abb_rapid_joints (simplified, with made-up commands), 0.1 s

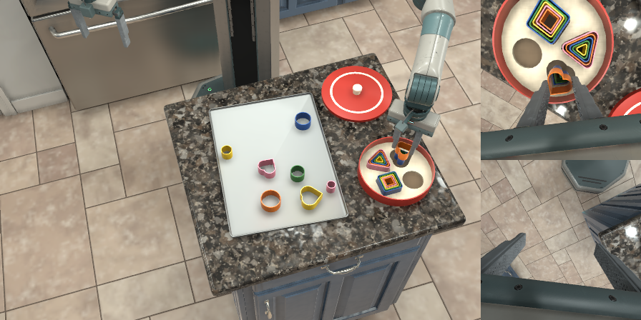R joints 103 50 -84 126 106 -98 77, 469 -229 235, 0 0 -100, 0 100 0, 128. L joints 73 85 -78 85 -91 85 -10, 479 699 65, 0 0 -100, -17 -98 0, 41. Torso joints 769. Base. Camera 1483 633 1481, -49 -22 -84, -33 94 -6
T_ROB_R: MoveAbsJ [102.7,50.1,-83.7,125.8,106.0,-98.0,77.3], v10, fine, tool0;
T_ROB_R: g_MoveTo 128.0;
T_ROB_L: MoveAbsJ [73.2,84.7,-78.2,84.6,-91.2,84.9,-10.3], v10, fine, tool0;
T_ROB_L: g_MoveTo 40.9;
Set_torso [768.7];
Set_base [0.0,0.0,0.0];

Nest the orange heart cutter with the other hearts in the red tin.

T_ROB_L: MoveAbsJ [71.2,84.4,-79.1,84.3,-91.1,81.9,-10.2], v100, fine, tool0;
T_ROB_L: g_MoveTo 35.2;
